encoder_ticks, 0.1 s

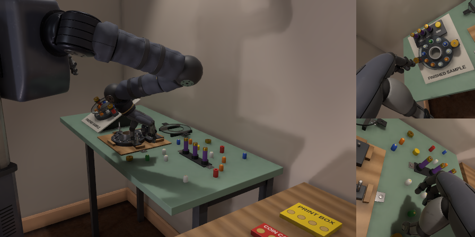R joints 68 38 -112 124 30 -101 141, 395 -183 71, 1 0 -100, 72 -70 0, 40, tips 15 9 124, 15 85 126, 6 44 74, -10 40 66, -21 39 59. L joints 40 81 -39 128 63 -65 38, 461 315 274, 1 0 -100, -99 17 -1, 96, tips 15 12 123, 21 -106 124, 4 -106 125, -13 -107 122, -28 -104 102. Torso joints 781. Base. Camera -576 -920 526, 82 49 -29, 52 -86 1
2817,2479,772,3455,2388,898,3652,40,15,9,124,15,85,126,6,44,74,-10,40,66,-21,39,59,2503,2966,1603,3509,2764,1310,2485,96,15,12,123,21,-106,124,4,-106,125,-13,-107,122,-28,-104,102,781,0,0,2048

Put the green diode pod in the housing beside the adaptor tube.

2815,2534,731,3484,2333,939,3623,40,14,9,124,15,85,126,6,44,74,-10,40,66,-21,39,60,2502,2966,1603,3508,2764,1310,2484,96,15,12,123,21,-106,124,4,-106,125,-13,-107,122,-28,-104,102,781,0,0,2048
